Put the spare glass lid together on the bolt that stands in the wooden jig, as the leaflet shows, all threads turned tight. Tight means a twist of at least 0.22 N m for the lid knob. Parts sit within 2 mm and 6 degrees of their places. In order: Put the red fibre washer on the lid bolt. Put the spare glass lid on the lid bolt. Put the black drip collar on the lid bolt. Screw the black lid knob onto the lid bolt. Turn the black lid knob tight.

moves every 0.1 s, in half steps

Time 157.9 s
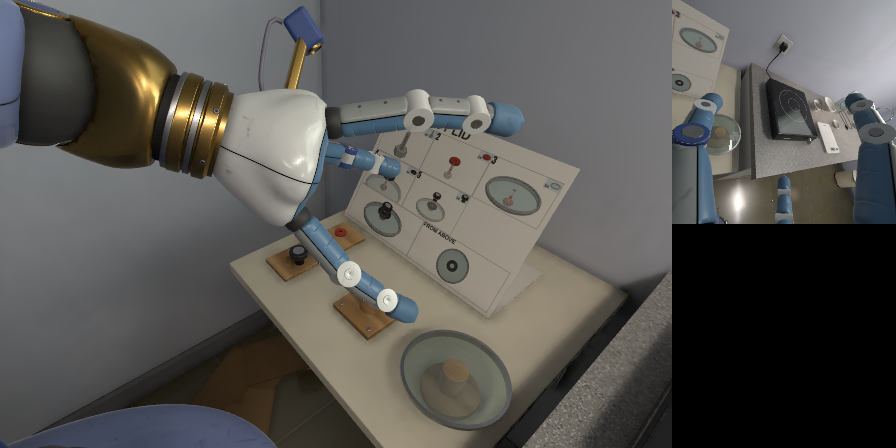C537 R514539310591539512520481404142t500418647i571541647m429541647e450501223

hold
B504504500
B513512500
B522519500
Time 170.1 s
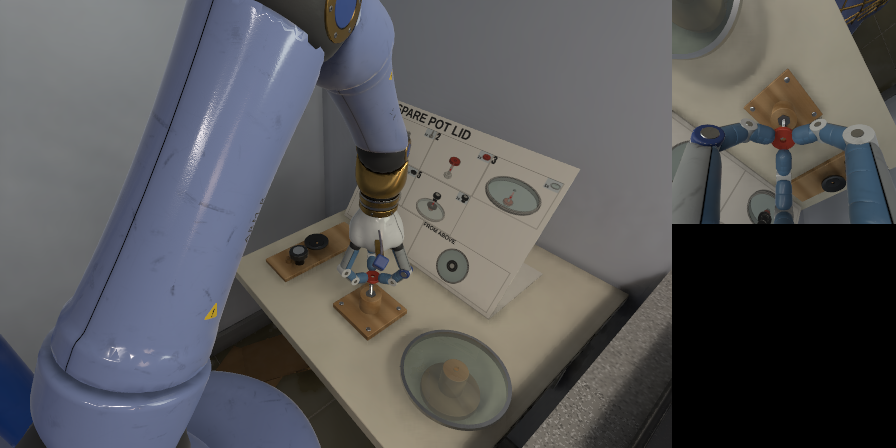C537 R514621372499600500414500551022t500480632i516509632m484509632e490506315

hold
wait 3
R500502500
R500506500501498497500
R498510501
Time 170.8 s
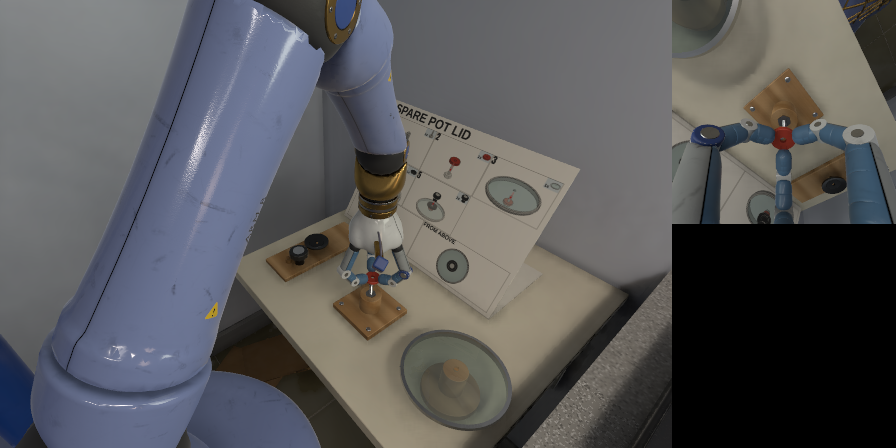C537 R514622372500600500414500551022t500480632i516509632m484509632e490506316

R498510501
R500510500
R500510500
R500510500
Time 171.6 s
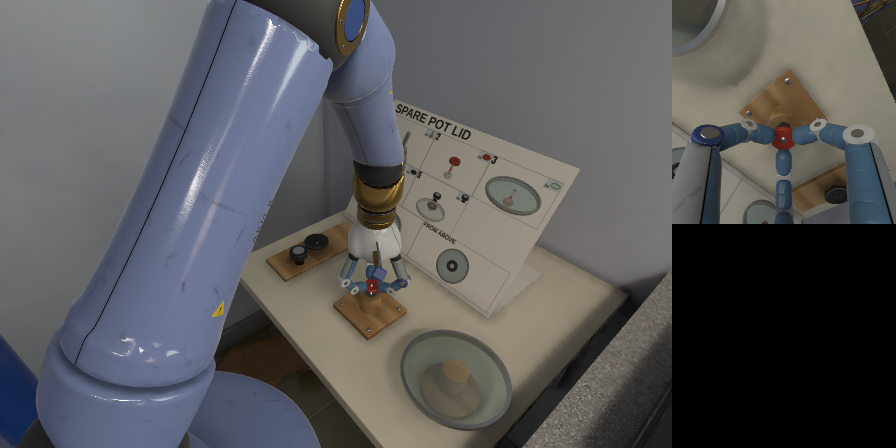C537 R514627372500600500414500551022t500481632i516509632m484509632e492508318

R500508500
R500510500
R500512500
R500512500
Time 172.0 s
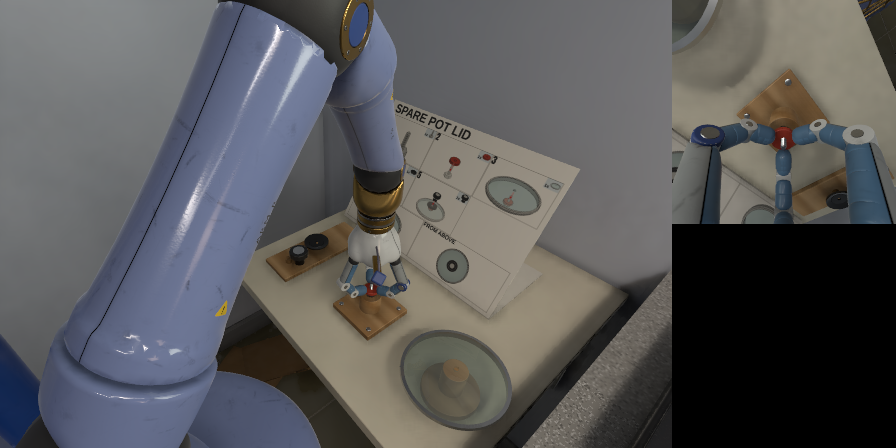C537 R514630372500600500414500551022t500481632i516509632m483509632e492509319

R500510500
R500506500
hold
R500500500
hold
R500500500
Rt500499501i501499501m499500501
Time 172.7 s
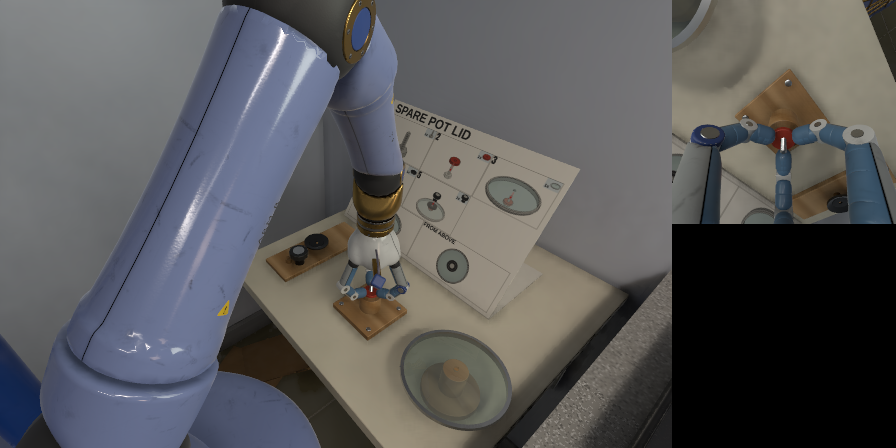C537 R514631372500600500414500551022t500481632i516509632m484509632e493510320

Rt500479511i519510512m481511512
Rt500447511i545525515m456526515
Rt500426499i567539500m434539500
Rt500439488i561537487m446532490
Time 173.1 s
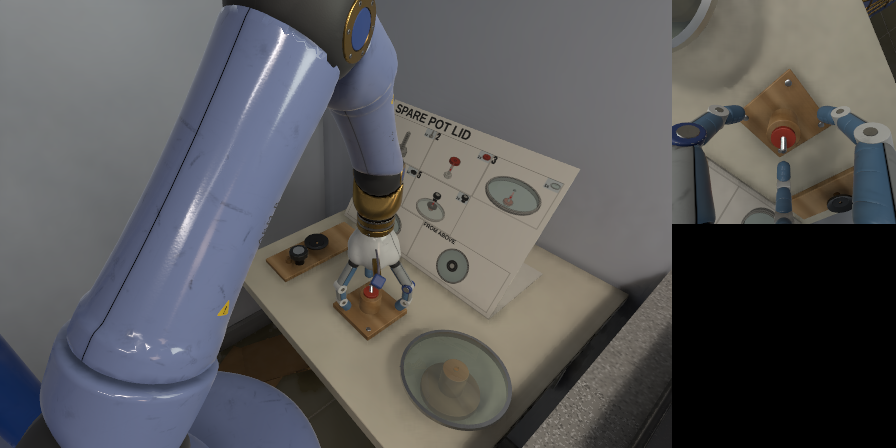C537 R514631373500600500414500551119t500430644i558532648m442533648e493510320

Rt500462484i535521484m467519485
Rt500484490i516510488m482510487
Rt500493495i507504494
hold
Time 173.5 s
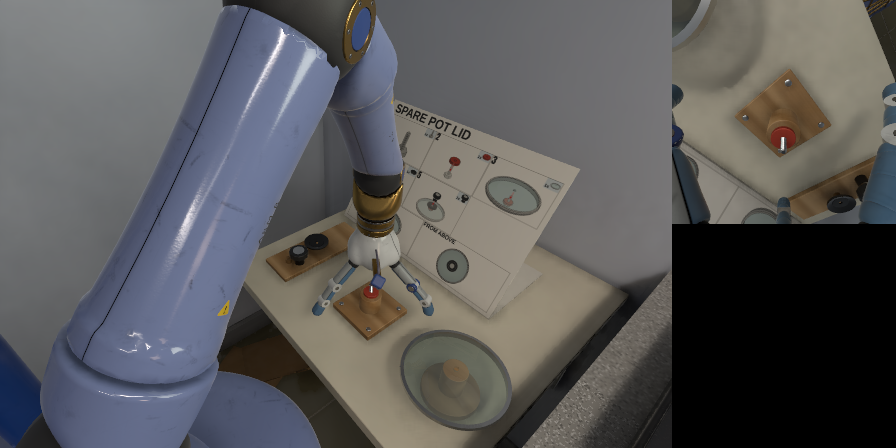C537 R514631373500600500414500551142t500392628i594554630m406554631e493510320

R500494500t500504503i496498502m503498502
R500484500
R501464497500498500500m504498502
R502440495500494500500t500505504i496498502m504498502
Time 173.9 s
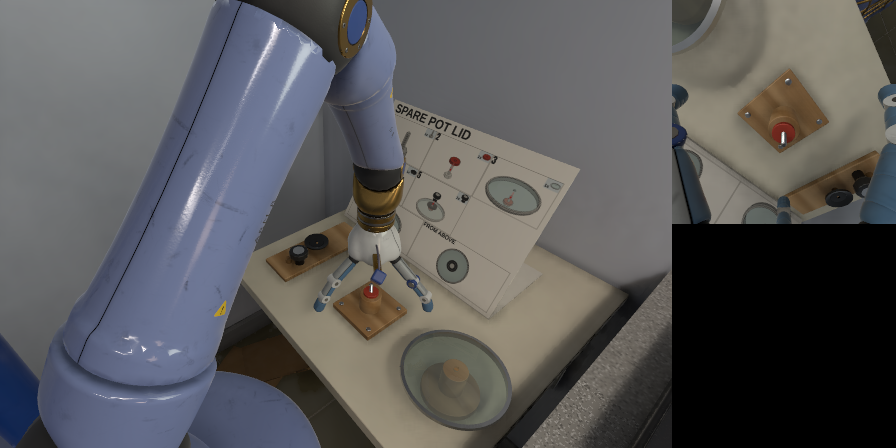C537 R514627372500600500413500550142t500395631i590552632m409552633e492508318

R514434477500490500500t500502501i499499501m501500500
R533444452500486500500t500505503i494497504m504498503
R548466431501482502500t500501500i499499501m501499501
R554486420499480503500t500503502i495497503m505497503e504484455
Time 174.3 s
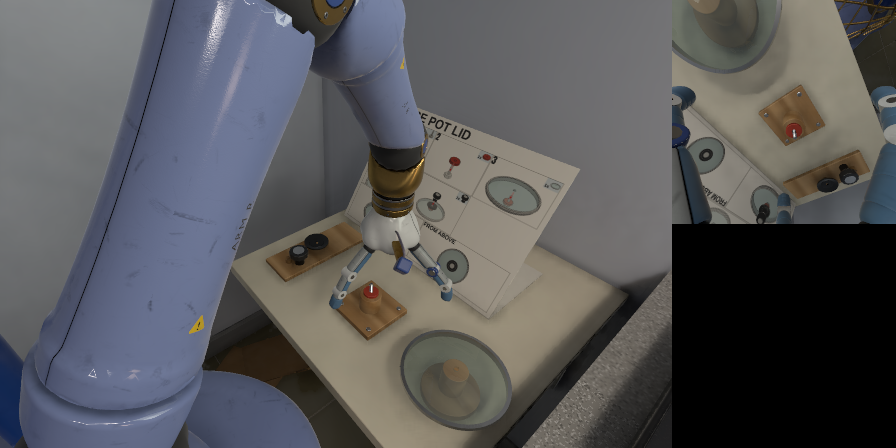C537 R521615363501600501409500541142t500400634i586550635m412550634e490502307

R555496418498482501500t500499500i501501499m500500499
R557500417497482499500m499501499
R559500416500482500500
R557502417500482500500
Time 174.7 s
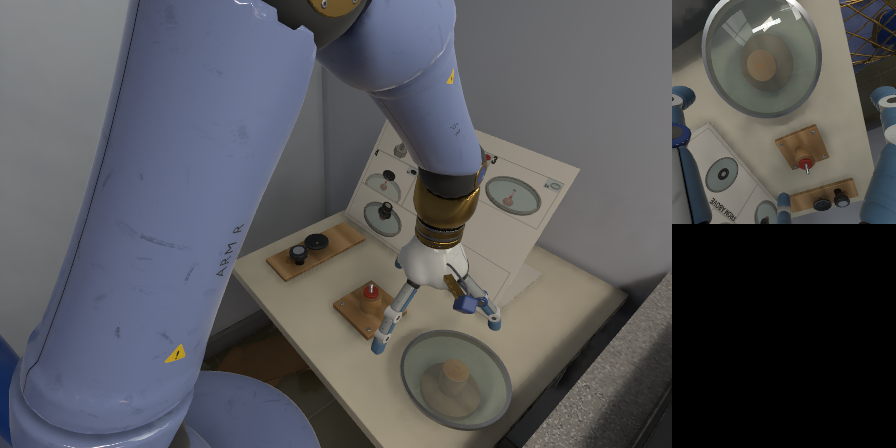C537 R533615345500600501404500527142t500399634i587551635m412550634e492500298

R551506423497482499500
R542516438497482499500
R529524458498484501500
R513526480500488500500
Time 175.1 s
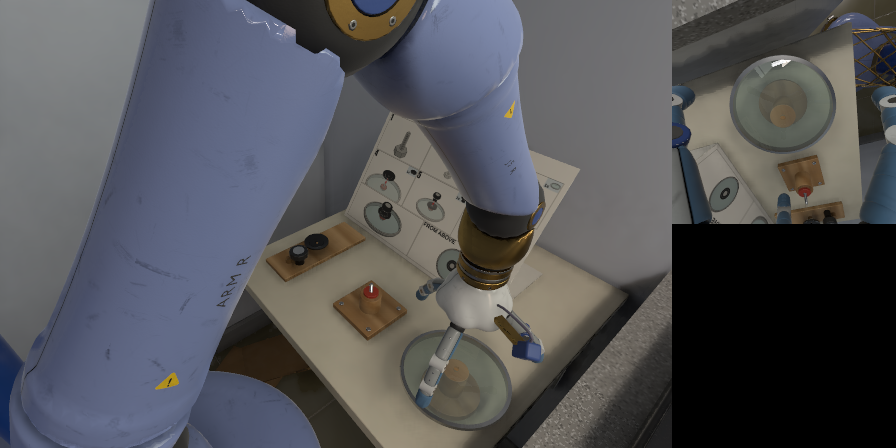C537 R542618332500600500401500514142t500399634i587551634m412551634e497501293

R502520495
R498512501499498498500
R500504500
hold
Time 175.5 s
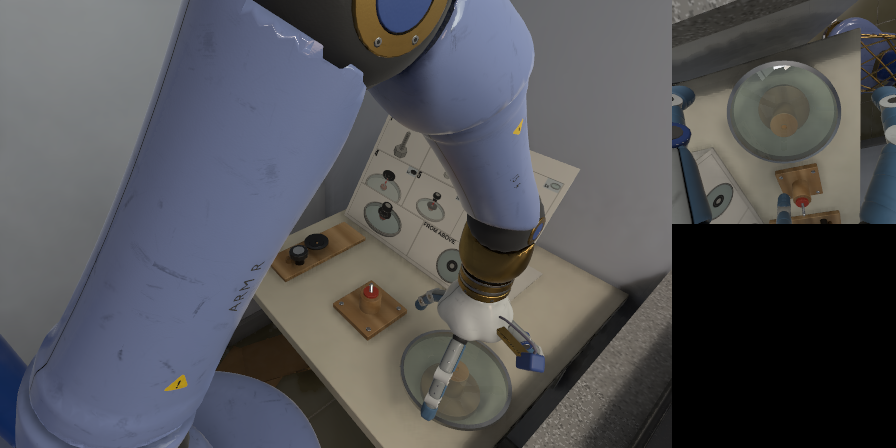C537 R543621331500600500401500511142t500399634i587551634m412551634e498502293

hold
R500500500
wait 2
R498510501t500502502i498498502m503498502
R499522503t500505504i496497503m505497504
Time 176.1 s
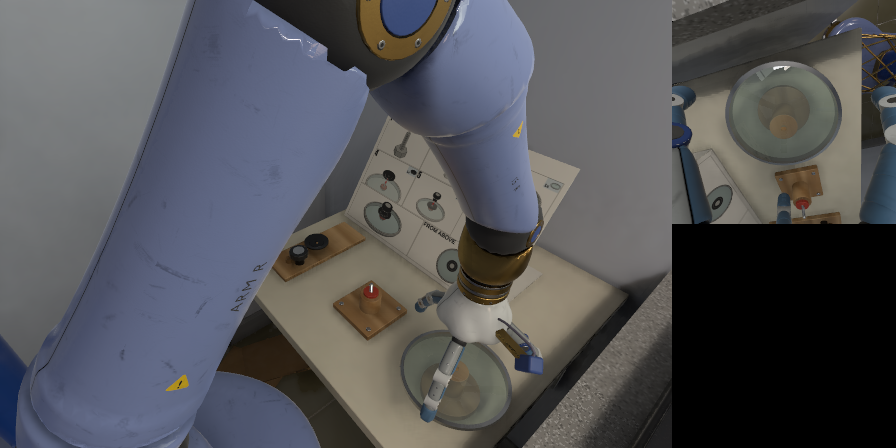C537 R542623331500600500401500511142t500400635i586550635m414550635e499502294

R501534502t500502502i499499501m502499502
R501542502t500504502i496498503m505497503
R498536501t500502501i498499501m501499501
R498526501500500500500t500502501i497498502m503498502
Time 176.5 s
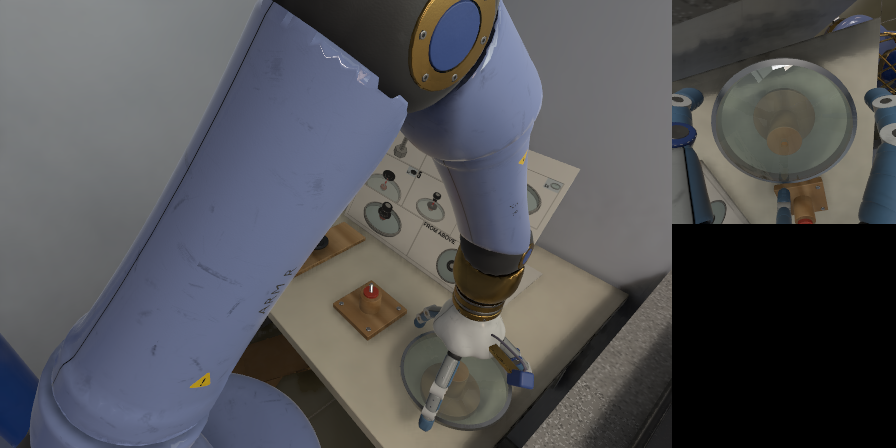C537 R542631331500600500401500511142t500404637i583548638m417548638e503506296

R500514500t500504502i494497503m506497503
Ri495497503m506497503
R500500500t500498499i501501499m499501499
Rt500500501i499499501m501499501
Rt500496499i504502498m495503498
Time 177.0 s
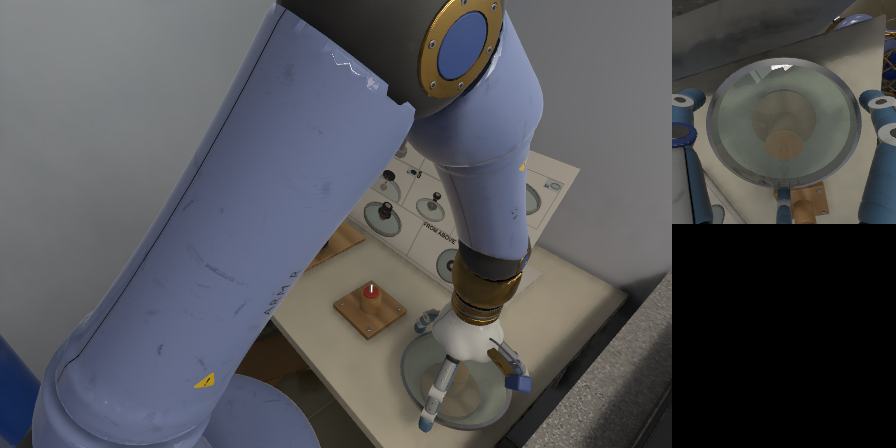C537 R542632331500600500401500511142t500406639i579546640m421546640e504507297

Rt500499500
Rt500499499
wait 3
Rt500503502i499499501m504498502
Rt500508506i494497505m508495506
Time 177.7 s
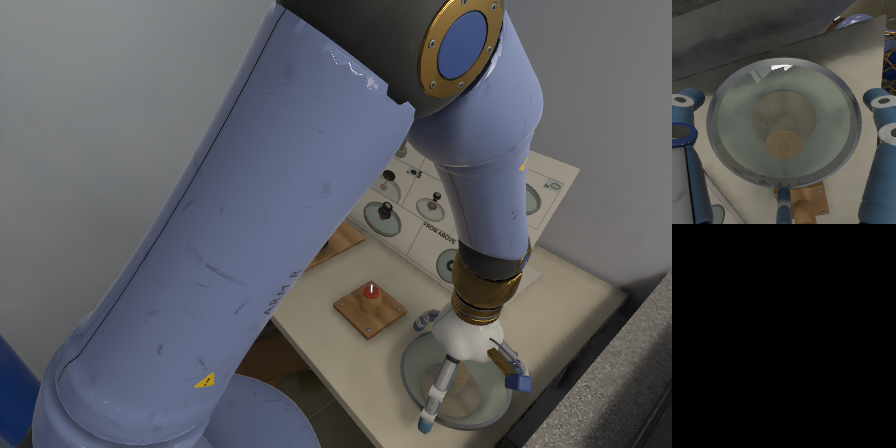C537 R542632331500600500401500511142t500406639i582547639m419547639e504506297

Rt500511507i491495507m511494507
Rt500510506i490495507m509495506
Rt500501500i497498501m502499501
Rt500506502i490494504m509494504
Rt500513504i482489506m519489506
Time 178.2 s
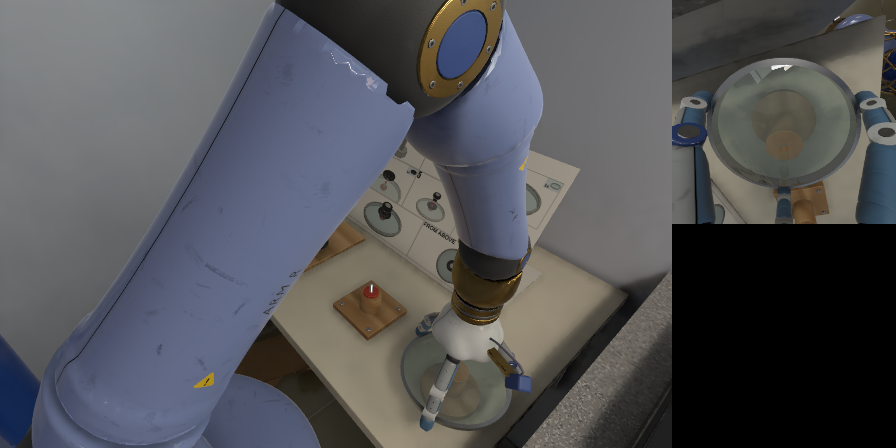C537 R542632331500600500401500511142t500414644i575543643m426543644e504506297

Rt500516505i479488507m522487507
hold
Ri480488507
hold
Rm520488506
hold
R500498500
R500492500
R500480500
R500460500
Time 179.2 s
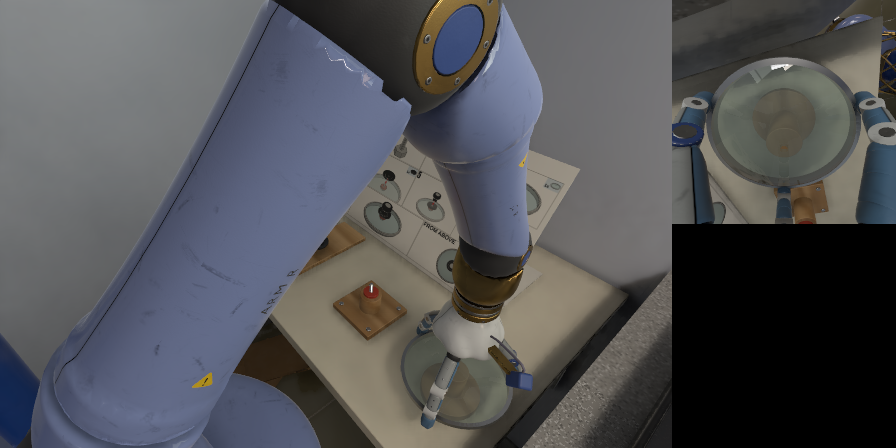C537 R543630331500600500401500511142t500414644i575543643m427542644e503506296

R497444503
R481442527
R464452555
R451472576
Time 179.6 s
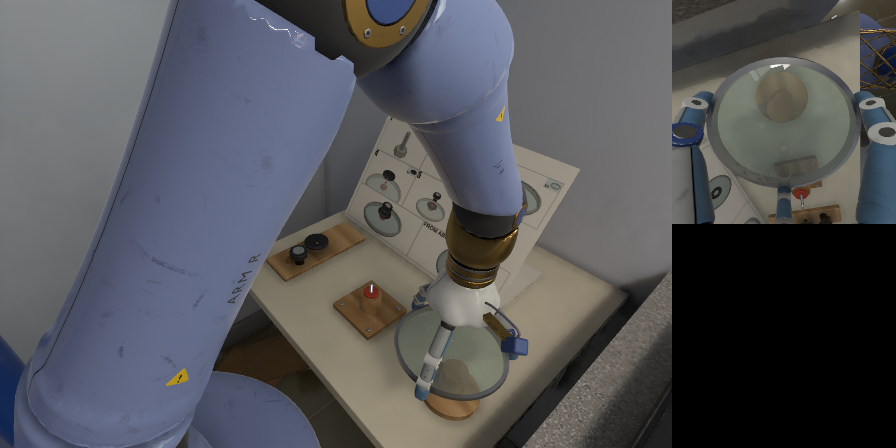C537 R538619337501600500401501511142t500414644i575543643m427542644e496501295

R444490585
R440498587t500516505m519488506
R441498588
R439498589
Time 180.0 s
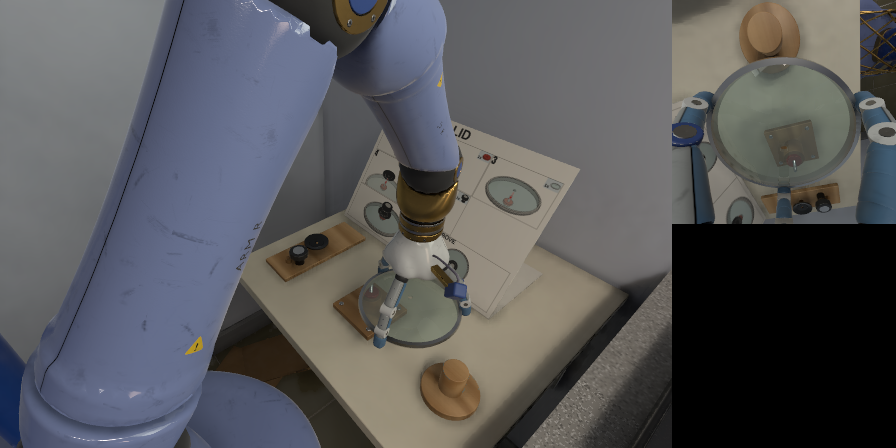C537 R526618356500600499401501512142t500414644i575543643m427542644e493502304

R442502586501500502500
R451516571e495520552
R464530551
R481534527i481488507m518487506
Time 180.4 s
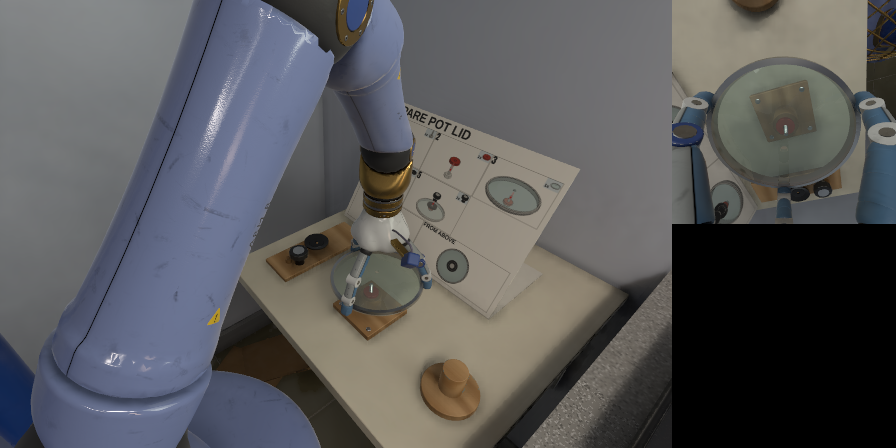C537 R515621372500600499401500512142t500414644i575543643m427542644e492506314

R493530509
R498518501
R499506498
R501500497
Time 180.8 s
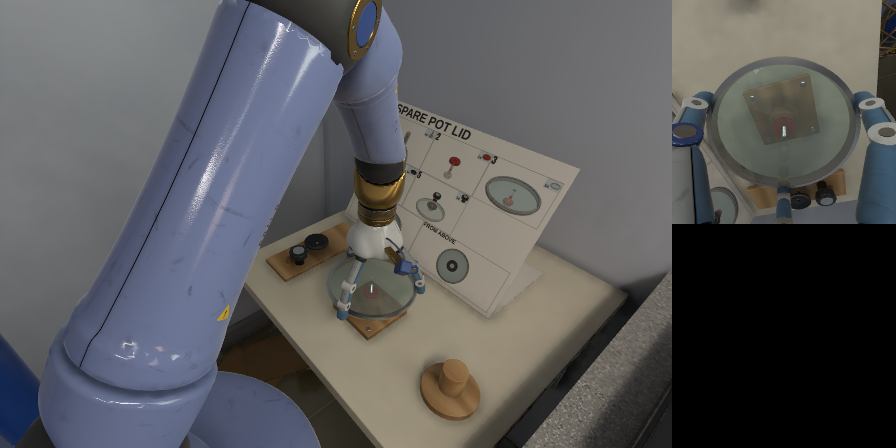C537 R514626373500600500401500512142t500414644i575543643m427542644e493508317

hold
R500498500
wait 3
R500500500
R500504500499500498500t500517505i482487506
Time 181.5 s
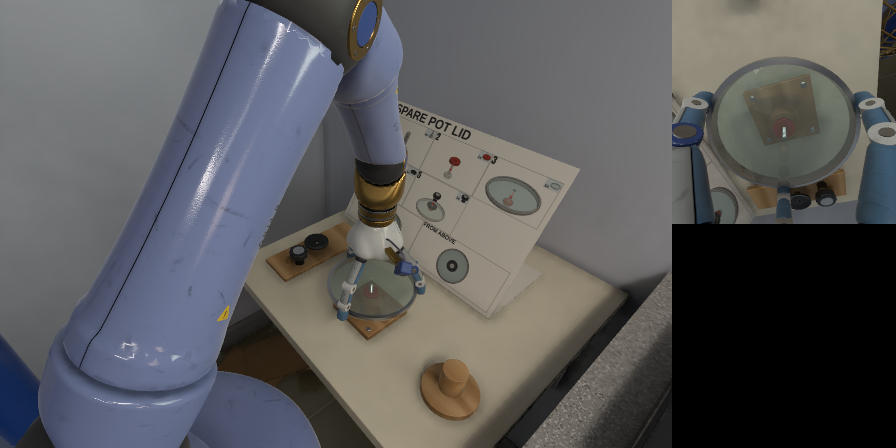C537 R514626373500600500401500512142t500414644i575543643m427542644e494508317

R499508498
R499508498
R500508500
R500508500
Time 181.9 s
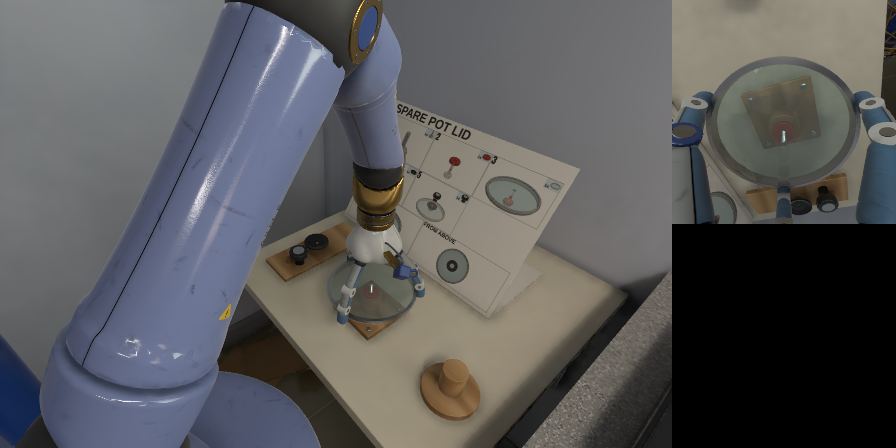C537 R514628373500600499401500512142t500413643i575543643m427542644e494509318

R500508500
R500508500
R500508500
R499508498
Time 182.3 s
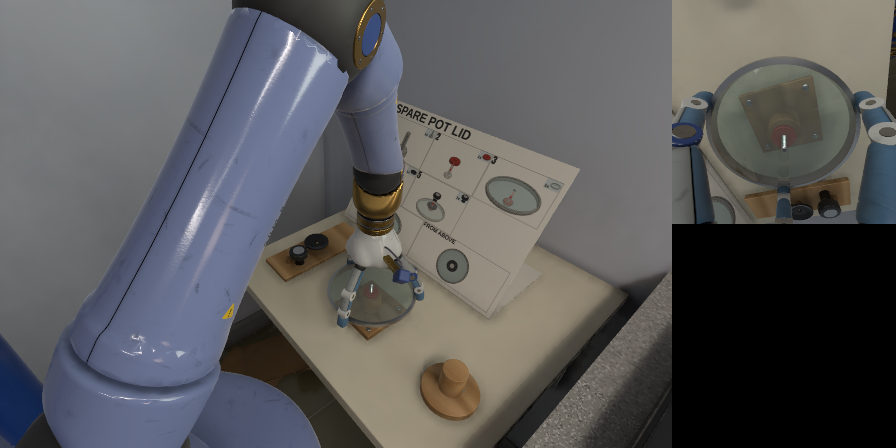C537 R514631373500600499401500512142t500413643i575543643m427542644e494510319

R499508498
R500508500
R500508500
R500506500
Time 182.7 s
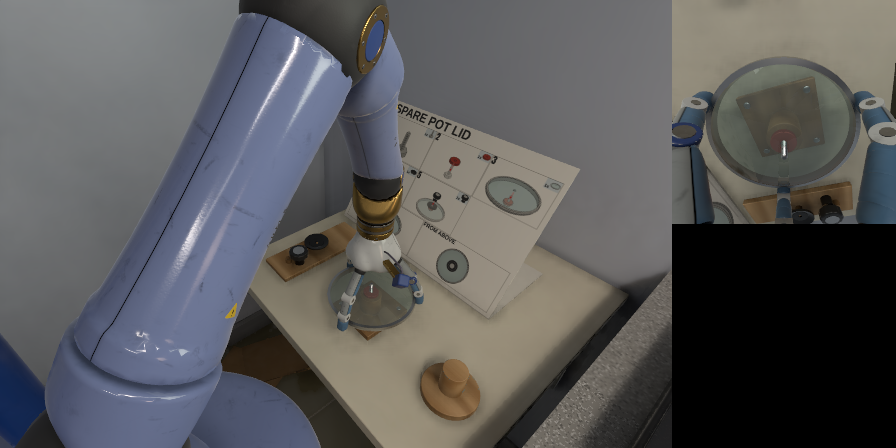C537 R514633373500600499401500512142t500413643i575543643m427542644e495511320

R500504500t500518506m517487506
R500502500
hold
hold
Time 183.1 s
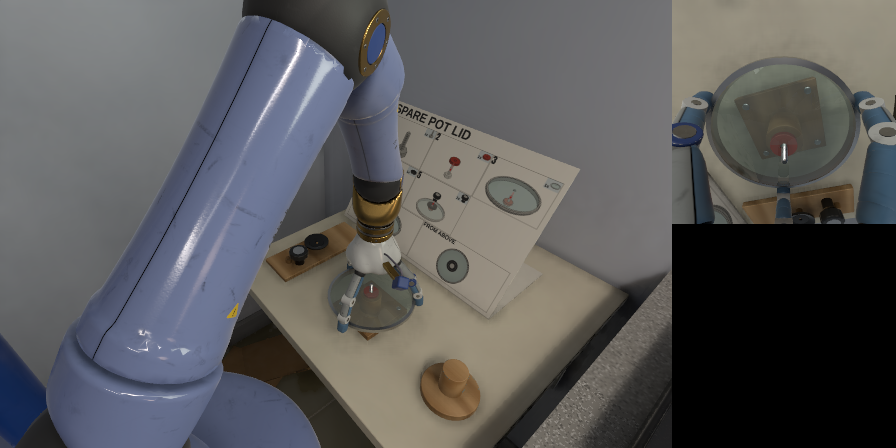C537 R514634373500600499401500512142t500413644i575543643m426542644e495512321

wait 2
Rt500514505i488491505m513490505
Rt500505502i496497502m504497502
Rt500499500i501500500m499500500
Rt500499499i501501499m499501500
Rt500499499i501501499m499501500
Rt500498498i502501498m499501500
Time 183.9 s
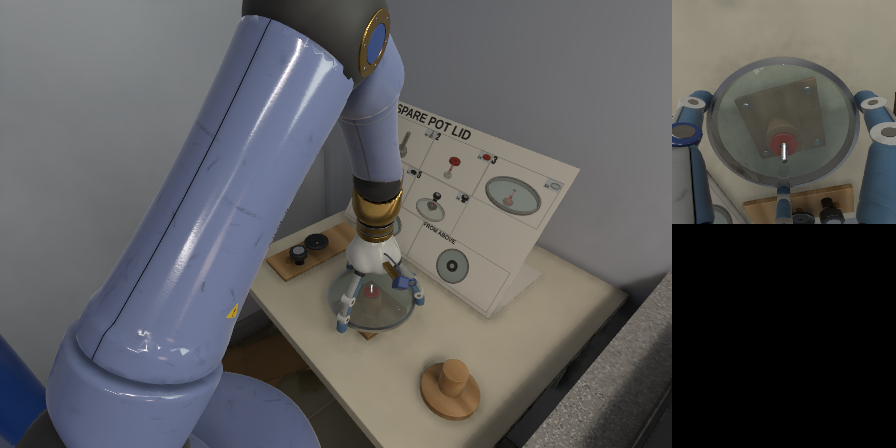C537 R514634373500600499401500512142t500411642i577544642m424543643e495512320

R500500500t500495497i505503496m496503498
Rt500492494i511506492m490506492
Rt500494496i509505494m492505493
Ri504503497m496503496
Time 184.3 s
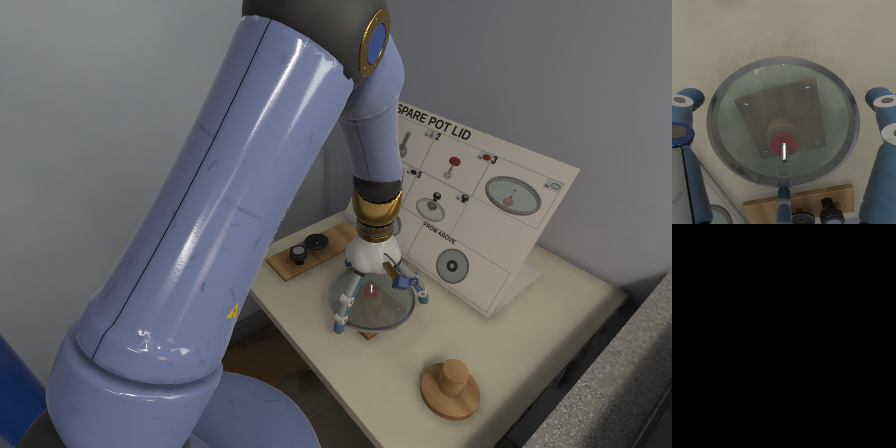C537 R514634373500600499401500512142t500404637i585549636m417548638e495512321

hold
Ri498499502
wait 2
R500486500t500505504i495497504m506496505
R498470501t500511508i491495507m511494508
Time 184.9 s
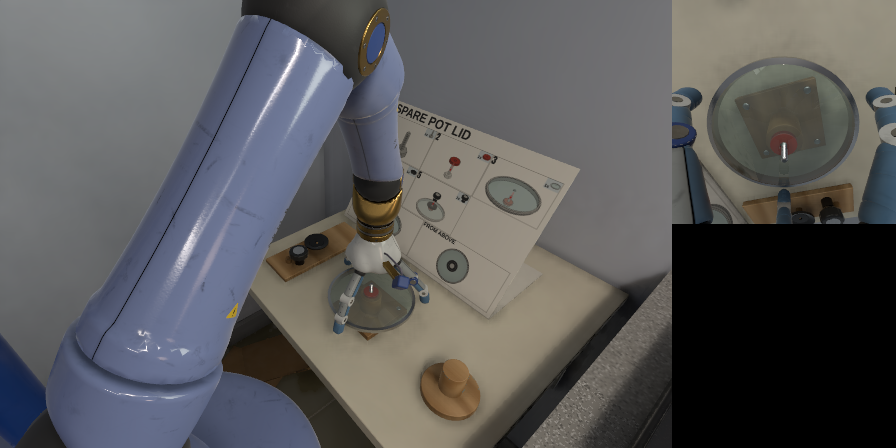C537 R514633373500600499401500512142t500404638i583548638m417548638e495511320

R498444501500492500500t500512507i488493508m511493508
R495426509500484500500t500511506i489493507m511493506
R479428534498476501500t500509503i489494504m511494503
R462444561498468501500i490495502m510495501
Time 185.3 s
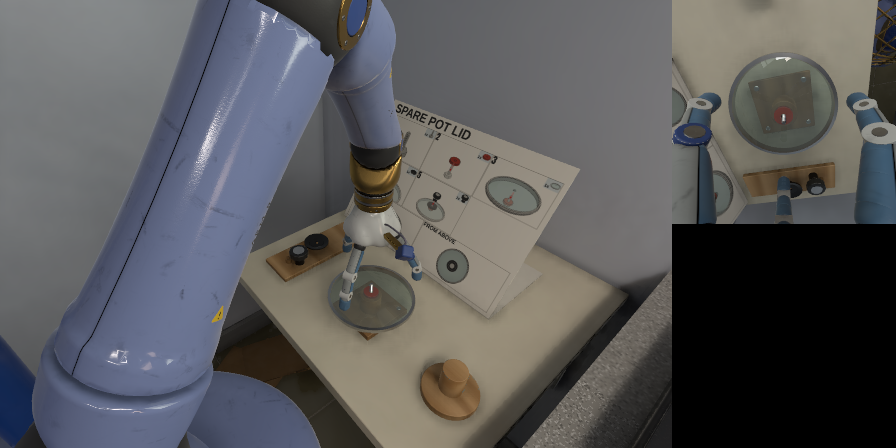C537 R512619376501600499400501501142t500419646i570540646m431540647e491506315

R451470582498466501500t500505500i490495500m510494500
R445492589501466502500t500505500i490494500m510494500
R443502594501464502500t500507500i491494500m510494500
R443502594500466500500t500510500i490494500m510494500
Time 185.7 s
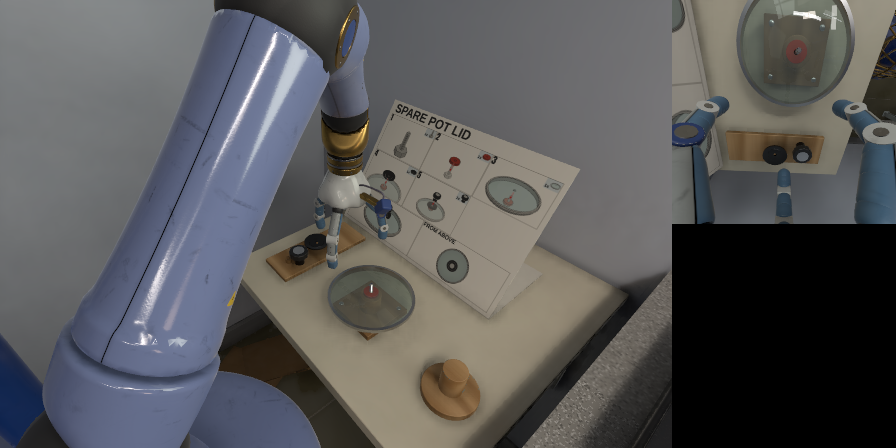C537 R500615394500600499403500475120t500426647i557533647m444532647e490512325

R442506592502466499500t500510500i490494500m510494500
R444512587503466501500t500509500i490495500m510494500
R458534566503466501500t500508500i490494500m510494500
R474554543502466499500t500509500i490494500m510494500
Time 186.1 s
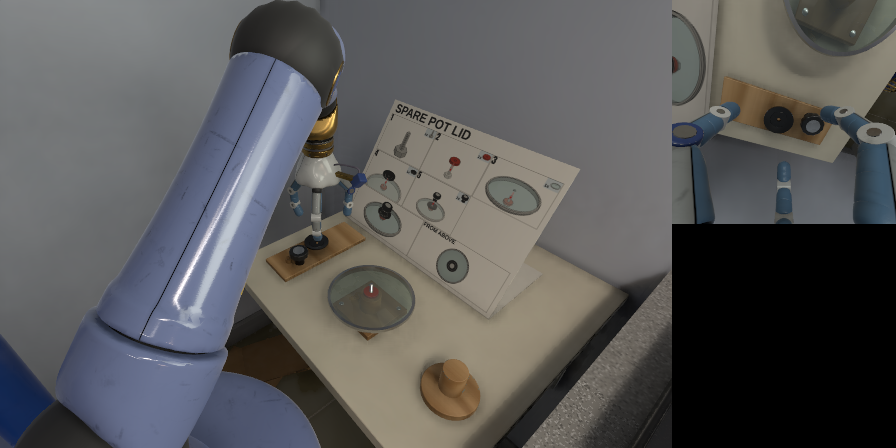C537 R489619412500600498413499451093t500439647i545526647m456525647e488524338

R487552522502472499500t500509500i490494500m504498500
R496538506503482501500t500510500i496498500m504498500
R502520499503492501500t500509500i496498500m503498500
R502508499t500510500m503498500
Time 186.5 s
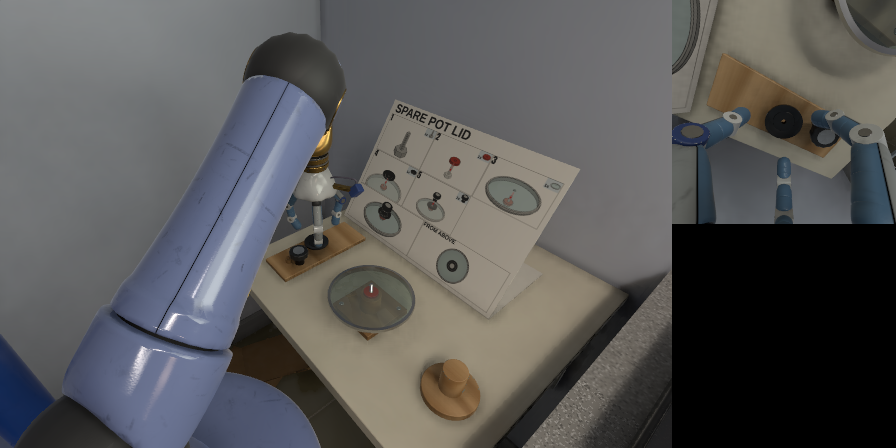C537 R488627415500600499421499438075t500451647i537522647m462522647e489530342

R499504498500500500500t500501499i496498499m504498499
Rt500506499i489494498m511494498
Rt500504500i501500500m501500500
Rt500508500i495497499m506497499
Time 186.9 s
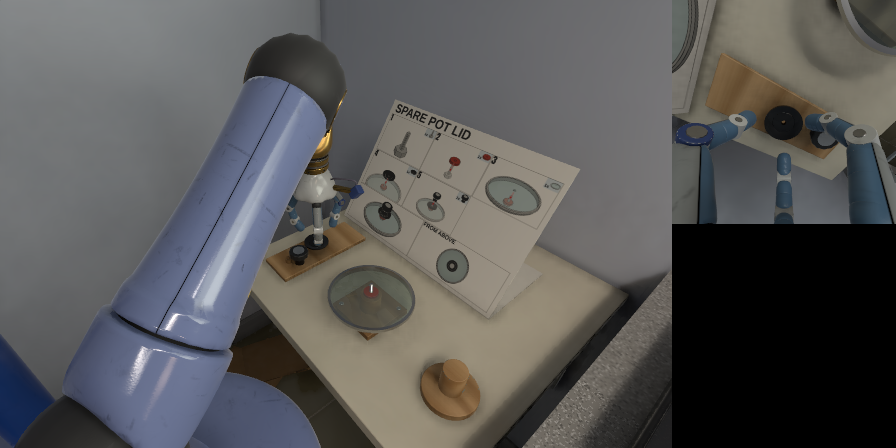C537 R487628415500600499421499438059t500458646i530518646m469518646e489530342

Rt500501501i505503501m495503501
hold
Rt500498500
hold
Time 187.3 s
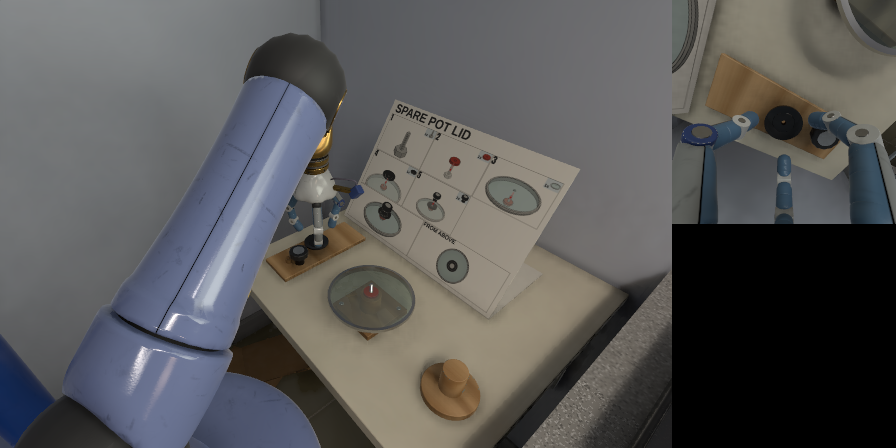C537 R487628415500600499421499438065t500459647i535520647m465520647e489530342

R500500500t500501500i499500500m500499500
R500506500i499500500m501499500
R498516501
R498526501
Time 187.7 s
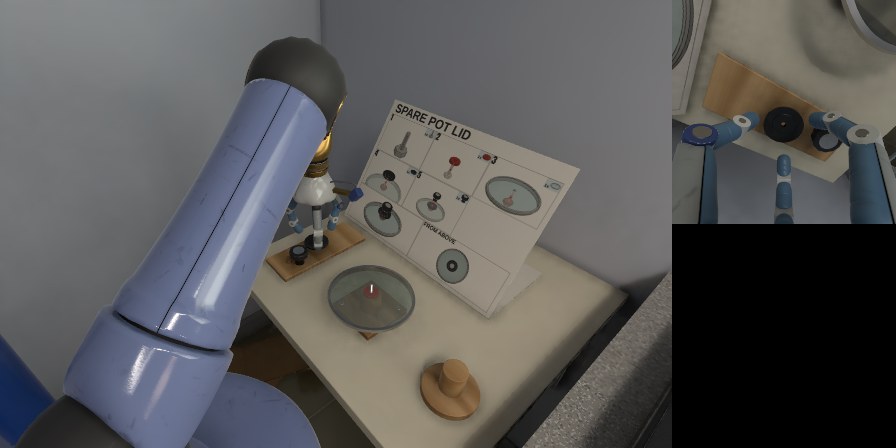C537 R487630415500600499421499438064t500460647i534520647m466520647e489530343

R498530501
R500524500502498499500
R500518500
hold
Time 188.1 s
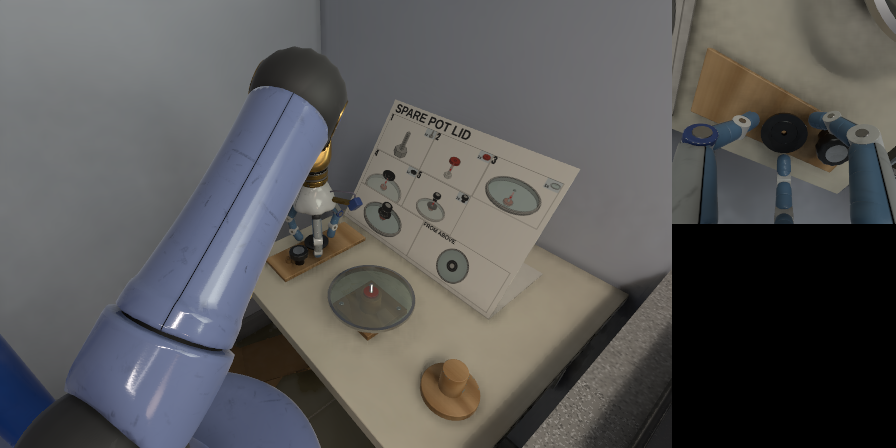C537 R487635415500600500422500438064t500460647i534520647m466520647e489533344

R500504500
hold
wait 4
Rt500506500i495497500m505497500
Rt500511500i491494500m509495500
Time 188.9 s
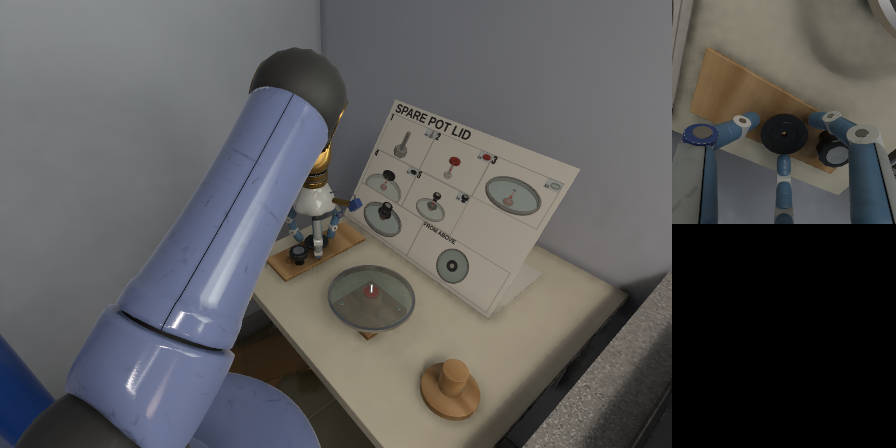C537 R487635415500600500422500438061t500461647i533520647m467519647e489533344

Rt500504499i495497499m505497499
Rt500501500i499499500m501500500
Rt500503499i498498499m501499499
Rt500507498i493495498m507496498
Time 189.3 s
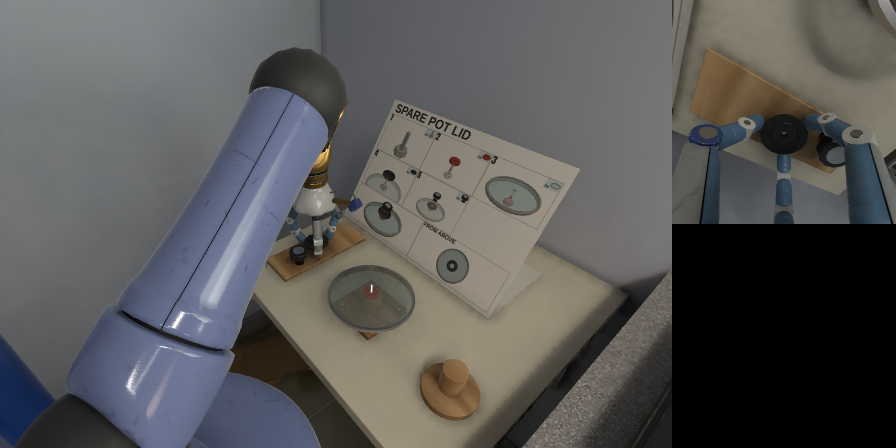C537 R487635415500600500422500438051t500466647i530517647m471516646e489533344

Rt500511497i488493496m512493496
Rt500512497i486491495m513493496
hold
Rt500510497
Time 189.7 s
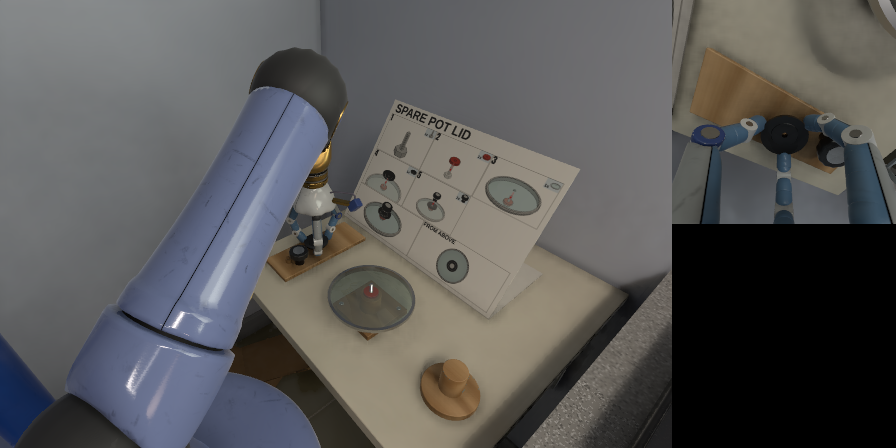C537 R487635415500600500422500438047t500469646i529517646m473515646e489533344

hold
hold
R500490500
R500478500
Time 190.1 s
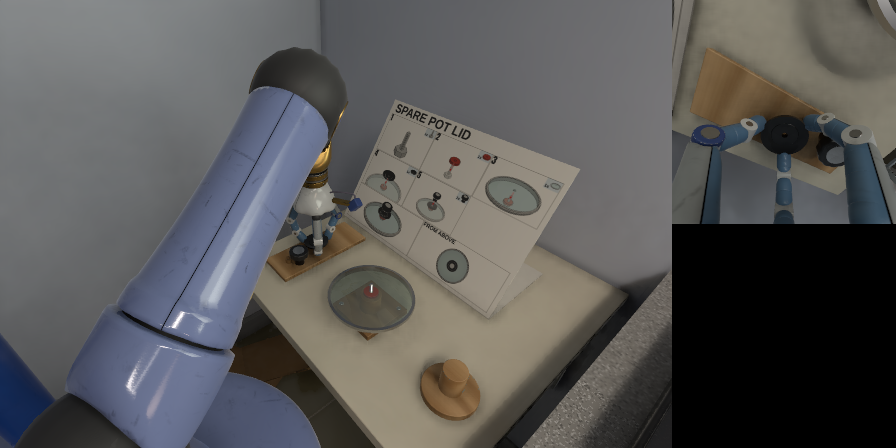C537 R487635415500600500422500438047t500469646i528517646m473515646e489533344

R501460497500504500500
R504442494500508500500
R512428480500510500500e493454471
R524424462498512501500
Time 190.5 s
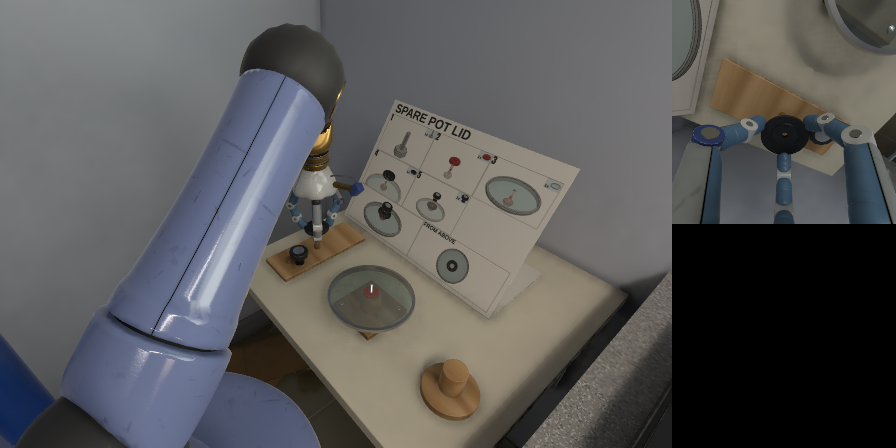C537 R488623414500600500419500442047t500469646i528517646m473515646e488526340

R538442439498514501500
R550466420498514501500
R556484409498514501500
R558494408498514501500
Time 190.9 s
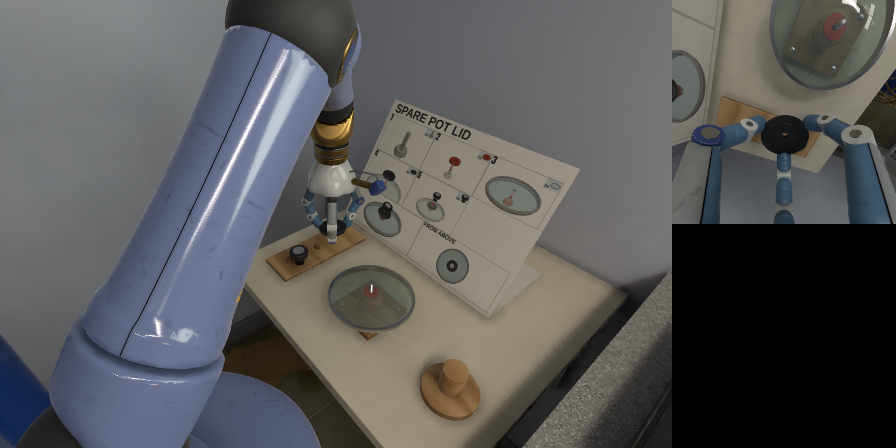C537 R498614398500600500413500450047t500469646i528517646m473515646e491514326

R558500408498514501500
R556502409500514500500
R551506417500514500500
R542512432497512499500
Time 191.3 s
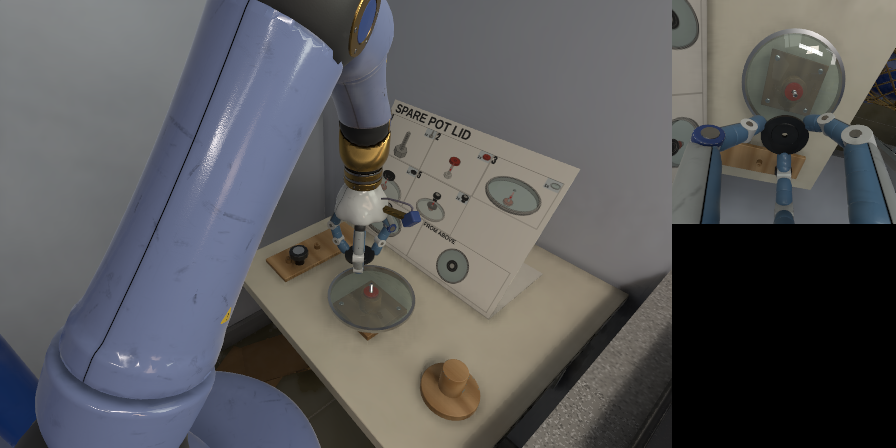C537 R510615379500600501408500460047t500469646i528517646m473515646e493506313

R527518459497510499500i486493496
R513522480498508501500
R506516493
R502508499
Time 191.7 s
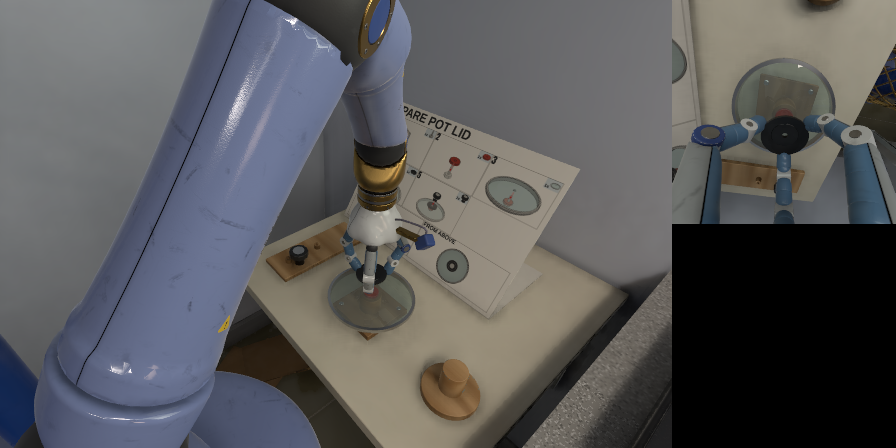C537 R514619373500600500406500465047t500469646i528517646m473515646e495506312

hold
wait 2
Ri487492495m513494495
hold
hold
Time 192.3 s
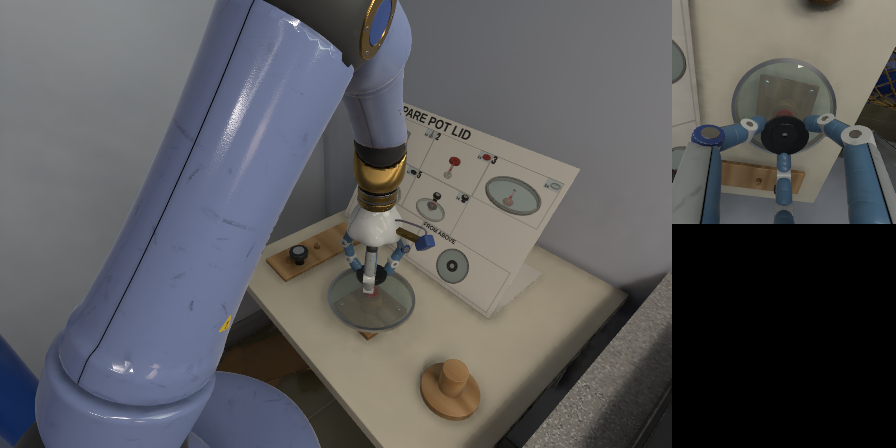C537 R514619373500600499406500465047t500469646i528517646m473515646e495507312

R500502500
R501506497
R501510497
R502510499
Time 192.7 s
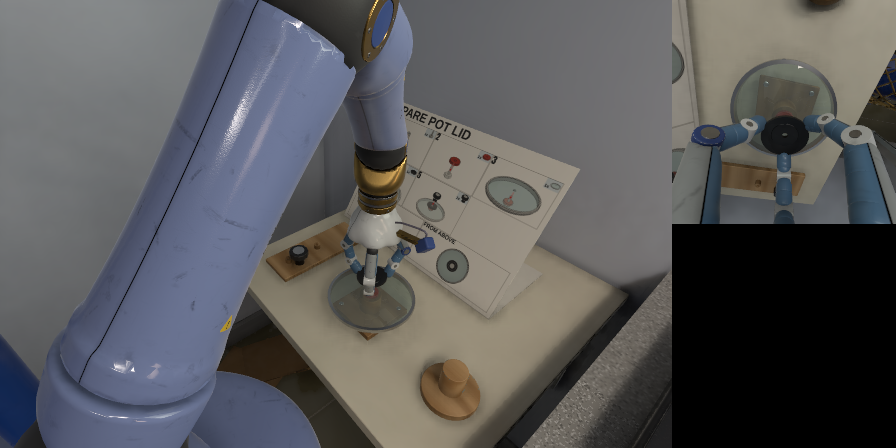C537 R514621373500600499406500465047t500469646i528517646m473515646e495507312

R500510500
R500510500
R499510498
R500510500
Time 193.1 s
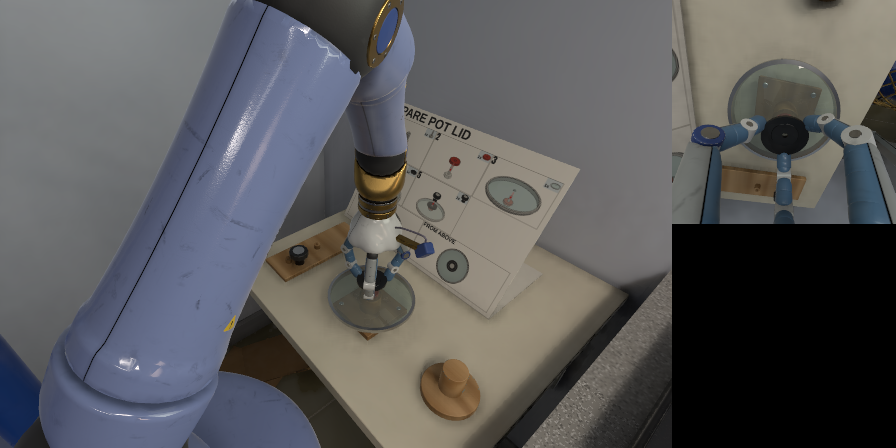C537 R514623373500600499406500465047t500469646i528517646m473515646e496508313

R500508500
R500508500
R500510500
R500510500
